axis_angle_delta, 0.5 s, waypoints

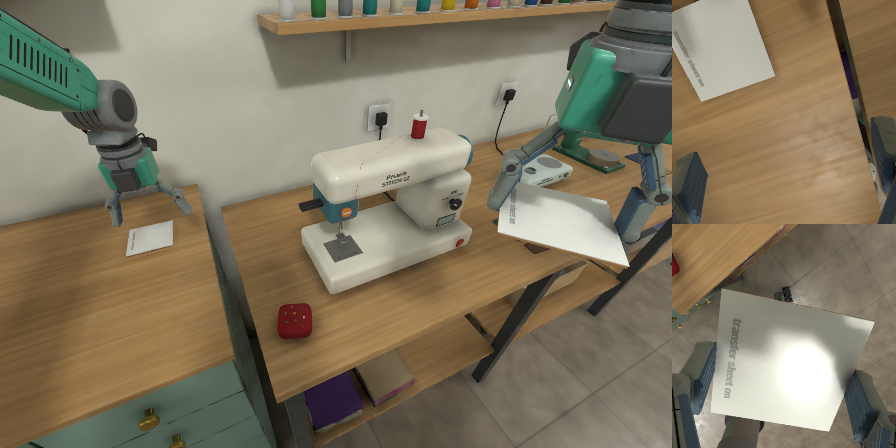R 352 -204 1193, 0 0 -100, -42 -91 0, 89. L 600 357 988, 0 0 -100, 27 -96 0, 108. Base. Head 0 40. Camera 129 0 1368, 76 0 -64, 0 -100 0

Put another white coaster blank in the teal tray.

right position: 0.0 0.1 0.0; rotation: -0.45 0.89 -0.01 0.1; gripper: 6.1
left position: 4.5 7.0 -7.4; rotation: 0.01 -0.05 1.00 6.4
base: 0.0 0.0 0.0
head: -0.1 0.0
